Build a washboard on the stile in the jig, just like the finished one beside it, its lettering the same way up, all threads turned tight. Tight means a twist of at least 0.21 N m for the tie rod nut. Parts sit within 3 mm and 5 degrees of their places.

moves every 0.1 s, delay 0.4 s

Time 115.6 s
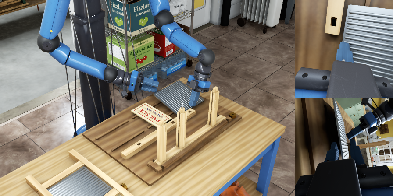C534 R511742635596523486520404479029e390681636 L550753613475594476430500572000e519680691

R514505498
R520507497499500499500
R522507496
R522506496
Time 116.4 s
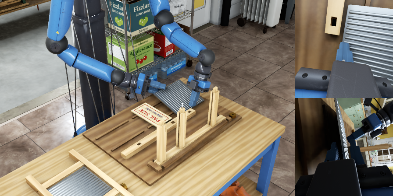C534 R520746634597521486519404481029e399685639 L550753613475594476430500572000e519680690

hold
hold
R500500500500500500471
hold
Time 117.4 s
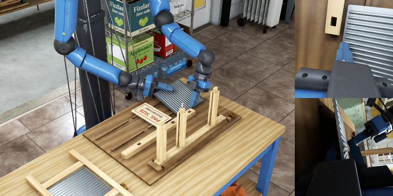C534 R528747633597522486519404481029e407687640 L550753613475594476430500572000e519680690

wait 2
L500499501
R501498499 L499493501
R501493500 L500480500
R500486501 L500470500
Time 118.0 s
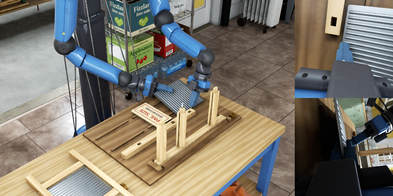C534 R528747633597522486519404481012e407687640 L550753613475594476430500572000e519680690

R499478501 L499466500
R499473500 L499468500
R499478500 L500476500
R500485501 L500486500
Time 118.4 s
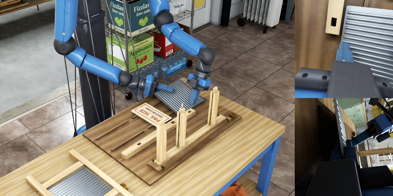C534 R528746633596522486519404481012e406687640 L550749613475594476430500572000e518681692

R501492501 L500494500
L500498500
hold
hold
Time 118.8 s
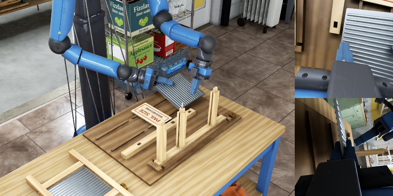C534 R528737633596522486519404481012e401685640 L550736613475594476430500572000e518681692

R500496497500503498500 L502496499499499501500
R501493491500506496500 L505490498497497502540
R503489484501510494500 L510482496494494504540
R504485479502514493500 L515475495492492505540
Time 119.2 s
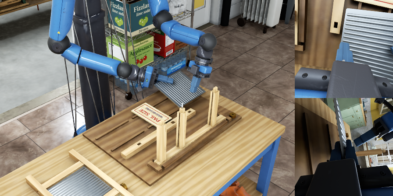C534 R528735633596522486519404481012e400685640 L550734613475594476430500572000e518681692

R503483476502516493500 L518470494490491506540
R503483474502517493500 L518468494489491508534
R503482473503517494500 L519467494489490508500
R502482473504518496500 L519467493489490507500
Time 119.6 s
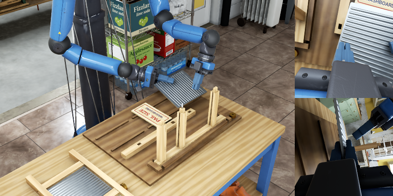C534 R529731627595516474510403478012e401685639 L553728612473591468426501567009e519681693

R502482474504518498500 L520466493489490507500
R501483475505518499500 L519467494489490508500
R501483475506517501500 L517470494490491507500
R502483475507516502500 L515474495492492506500
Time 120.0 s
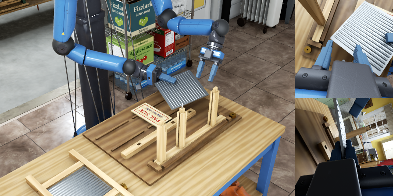C534 R530724615586510450495404472012e405687639 L561714609469581449416503555050e523681694

R502484476509516503500 L511482497494495504500
R501484477510515504500 L506489498496497502500
R501484477510514505500 L502495499
R501485479511512506500
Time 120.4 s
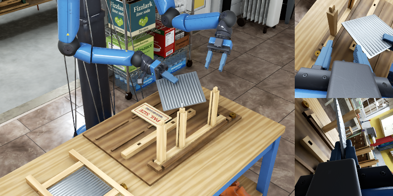C534 R531717604570516430488407466012e411688639 L570700606470568433409501542050e527679695

R502485480513510507500
R502485480514509508500 L500500500
R502485481514507508500
R503485482515505507500
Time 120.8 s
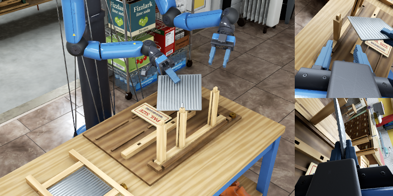C534 R531710593550533420485412454012e420689640 L572696605471564429407500538050e529679696

R503484482515503507500
R504484483516501507500
R504485485517499507500
R504484485516498506500
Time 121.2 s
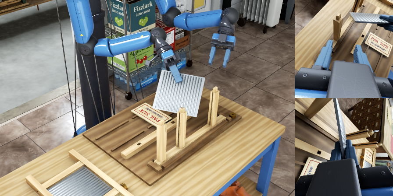C534 R532704585535557426489424436012e432689640 L572696605471564429407500538050e529679696

R505485486516496505500
R506485487516493504500
R506484487516492502500
R506484488516492502500
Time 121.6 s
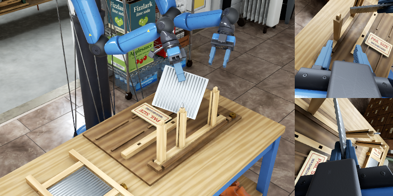C534 R534698577528578444496442418012e447686634 L572696605471564429407500538050e529679696

R507484488514490501500
R507484489513488499500
R507484490513487498500
R507484490513487497500
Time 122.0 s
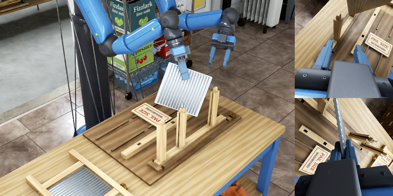C534 R537691571528591469508465406012e459681623 L572696605471564429407500538050e529679696

R507484490512487496500
R508484490510486496500
R508484491509485495500
R508484491508485493500
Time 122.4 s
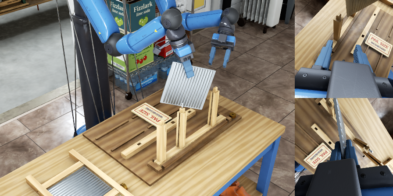C534 R540685566532594495526486404012e467674611 L572696605471564429407500538050e529679696

R508485491507485492500
R508485492507485492500
R506486493506486493500
R505488493505488494500
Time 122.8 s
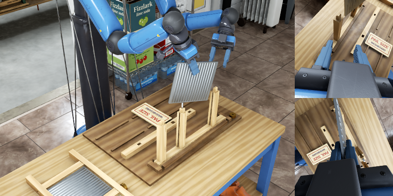C534 R544678562538591518547498412012e471666600 L572696605471564429407500538050e529679696

R504492496503492495500
R503496498502495497500
hold
R499498500
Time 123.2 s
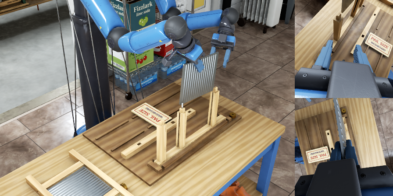C534 R547672558542583536565500424012e473658591 L572696605471564429407500538050e529679696

hold
hold
R500501500
R500503500
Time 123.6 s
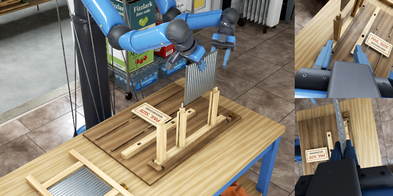C534 R548671557542581541570500429012e474654588 L572696605471564429407500538050e529679696

R500506501
R500509501
R500510501
R499510500
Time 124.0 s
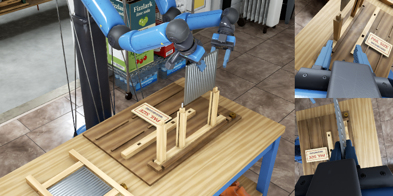C534 R548671557542581541570500429012e474655588 L572696605471564429407500538050e529679696

R499510500
R499508500
R500505500
R500503500
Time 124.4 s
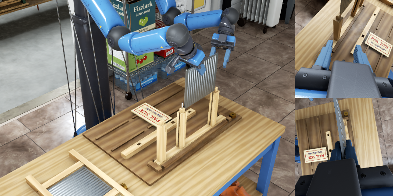C534 R548676558542581541570500429012e473656589 L572696605471564429407500538050e529679696

hold
hold
hold
R499504501
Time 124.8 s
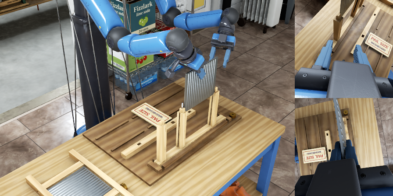C534 R548679557542581541570500429012e472657589 L572696605471564429407500538050e529679696

R499511501
R500522500
R500531500
R499536500
R499539500
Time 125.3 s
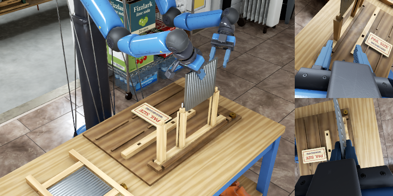C534 R548680557542581541570500429012e472657589 L572696605471564429407500538050e529679696

R499540501
R500538500
R500534500500499500500
R499529500
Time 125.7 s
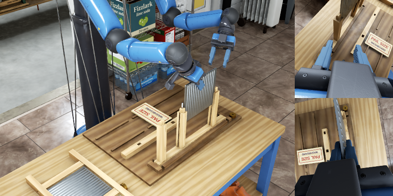C534 R548694557542581541570500429012e471660591 L572696605471564429407500538050e529679696

R499522500
R500515500
R500508500
R499503501
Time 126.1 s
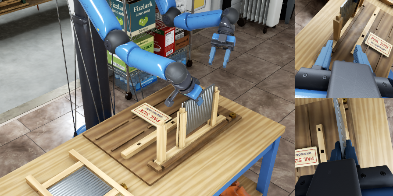C534 R548711558542581542571500429012e470661592 L572696605471564429407500538050e529679696

hold
R500500500
R500500500
hold
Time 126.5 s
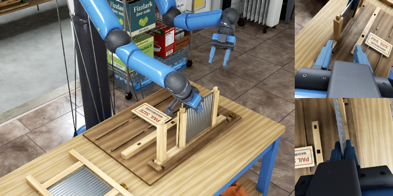C534 R548719557542581542571500429012e471660591 L572696605471564429407500538050e529679696

hold
hold
hold
hold
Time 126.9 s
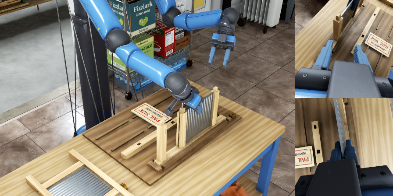C534 R548719558542581542571500429012e471660591 L572696605471564429407500538050e529679696

R500500500500500500516
hold
hold
hold
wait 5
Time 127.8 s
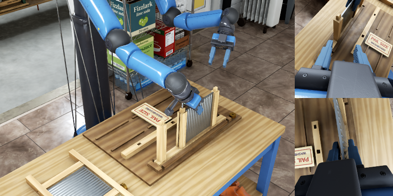C534 R548720557542581542571500429028e471660591 L572696605471564429407500538050e529679696

R500495500
R499488501
R499478501499500499500
R499469501499501498500
R494464503499502497500
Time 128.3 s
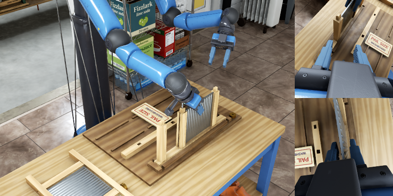C534 R548719557542581542571500429028e471660591 L572696605471564429407500538050e529679696

R488463507498502495500
R480469514498501495500
R473478521498500497500
R473488526499499500500
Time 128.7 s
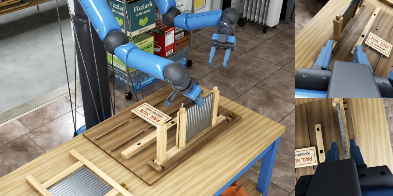C534 R548708558544580540570498428028e469663593 L572696605471564429407500538050e529679696

R477496527501498502500
R486500522501498503500
R494501515501498503500
R498501508
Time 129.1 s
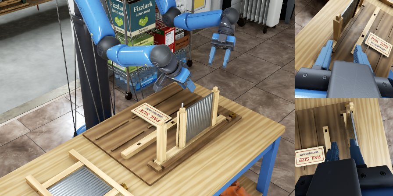C534 R538696565549579536568491427028e461672600 L572696605471564429407500538050e529679696

hold
hold
R499499500
hold
